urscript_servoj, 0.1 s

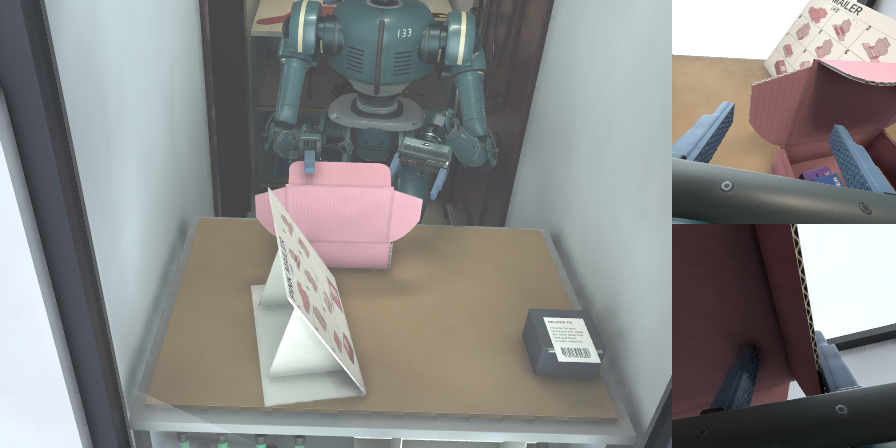R joints 40 4 -22 85 -15 -32 -60, 715 -108 1033, 99 13 6, -6 -1 100, 50. L joints 40 13 -25 101 13 -63 17, 648 105 1002, 91 -26 -34, -27 -96 1, 92. Torso joints 333. Base. Camera 1918 48 1769, -82 -7 -57, -11 99 4
servoj([0.7022, 0.0737, -0.3899, 1.4837, -0.2695, -0.5564, -1.0452]) # right
rq_move(139) # right
servoj([0.7062, 0.2270, -0.4361, 1.7675, 0.2298, -1.1002, 0.3043]) # left
rq_move(42) # left
set_torso([0.333])
set_base([0.000, 0.000, 0.0000])

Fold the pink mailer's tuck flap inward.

servoj([0.7953, 0.1189, -0.4425, 1.5088, -0.0803, -0.8100, -1.1111]) # right
rq_move(140) # right
